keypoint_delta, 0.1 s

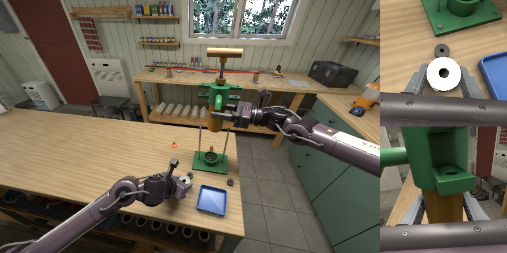R 100 282 473, -93 5 37, 37 0 93, 58. L -26 557 345, 40 71 58, 82 0 -57, 50. Base. Camera 589, 0 60 80, 100 0 0

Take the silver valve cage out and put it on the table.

R500495499503496509496496491 L500500500492499505509499494 B500500500
